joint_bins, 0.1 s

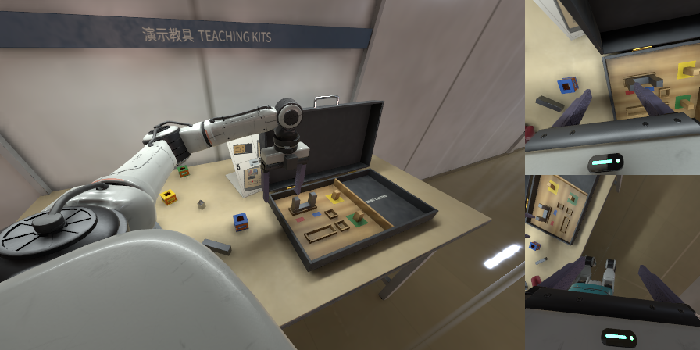R joints 154 11 -129 65 -28 104 -141, 426 -111 1235, 0 0 -100, 0 -100 0, 128. L joints 77 62 -66 99 86 -102 105, 461 349 911, 1 0 -100, 93 -37 1, 102. Torso joints 309. Base. Head 49 36. Camera 128 66 1295, 54 61 -58, 75 -66 0

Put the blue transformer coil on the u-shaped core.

128 127 128 125 128 130 127 255 128 142 126 141 132 131 128 203 126 128 128 128 128 128
